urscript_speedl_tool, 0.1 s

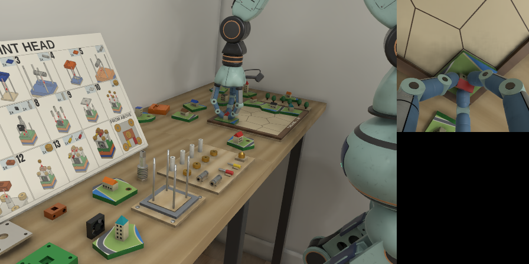R 111 347 1068, 0 100 0, -35 0 -94, 14, tips 0 -14 146, 14 8 146, -13 8 146. Base. Camera 380, 2 36 93, 100 -7 0

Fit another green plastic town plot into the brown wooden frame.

speedl(in_tool([0.005, 0.002, 0.005, 0.00, 0.00, 0.00]), a=5)
rq_move(255)
set_thumb([0.000, 0.000, 0.000])
set_index([0.000, 0.000, 0.000])
set_middle([0.000, 0.000, 0.000])
set_base([0.000, 0.000, 0.00])
